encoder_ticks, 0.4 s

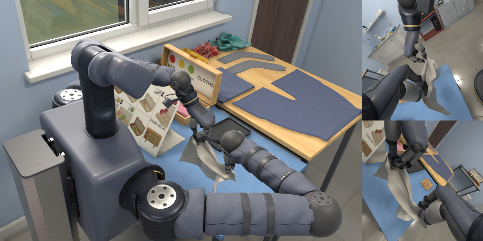R joints 98 44 -102 128 -123 63 -114, 464 -80 232, 0 0 -100, 89 46 0, 0, tips 14 35 125, 24 48 125, 6 49 126, -10 43 56, -22 42 51. L joints 84 46 -79 119 89 -60 1, 446 58 266, 0 0 -100, -32 95 0, 0, tips 14 -38 125, 24 -47 124, 7 -47 125, -10 -43 56, -22 -42 51. Torso joints 702. Base. Camera -243 -606 1061, 53 60 -60, 78 -63 7
3160,2554,890,3499,647,2763,745,0,14,35,125,24,48,125,6,49,126,-10,43,56,-22,42,51,3004,2571,1144,3397,3055,1361,2060,0,14,-38,125,24,-47,124,7,-47,125,-10,-43,56,-22,-42,51,702,0,0,2048

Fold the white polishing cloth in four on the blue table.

3112,2558,868,3501,573,2755,778,0,19,72,107,18,31,116,4,32,114,-10,43,56,-21,41,51,2959,2583,1125,3404,3017,1393,2041,0,20,-76,106,17,-30,117,3,-30,114,-10,-44,55,-21,-41,52,702,0,0,2048
